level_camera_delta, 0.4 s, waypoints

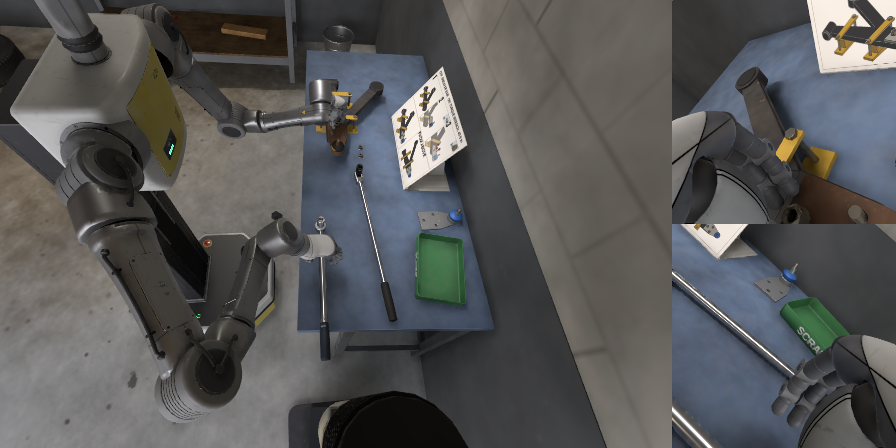R 11 879 390, 0 100 0, 97 0 25, 43, tips 14 21 134, 25 81 135, 7 80 136, -11 81 131. L 66 924 1008, -1 100 1, -55 1 -83, 28, tips 15 -30 135, 25 -76 136, 7 -73 135, -11 -43 70. Base. Camera 1025, 6 87 50, 100 -7 0

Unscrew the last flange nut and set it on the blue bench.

R500500502500500500501t500499500m500500500r500500500 L500501500498591500486t500499500i499508499m499502500r500500501 B500500501
